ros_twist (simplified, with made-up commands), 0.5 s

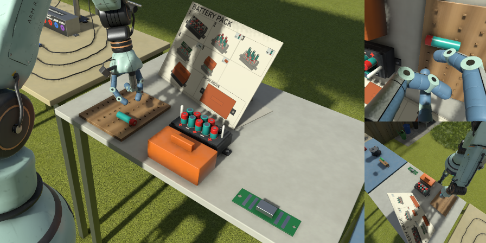R 403 71 93, -6 -28 -96, 37 88 -28, 33, tips 0 28 103, 20 11 146, -19 11 147. Base. Camera -210 -535 662, 66 45 -60, 60 -80 6

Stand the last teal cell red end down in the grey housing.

twist: {linear: {x: -0.031, y: 0.071, z: -0.039}, angular: {x: -0.58, y: 0.20, z: 0.67}}
gripper: {position: 0.033}
thumb: {thumb_x: 0.000, thumb_y: 0.000, thumb_z: 0.000}
index: {index_x: 0.000, index_y: 0.000, index_z: 0.000}
middle: {middle_x: 0.000, middle_y: 0.000, middle_z: 0.000}
cmd_vel: {linear: {x: 0.000, y: 0.000}, angular: {z: 0.000}}
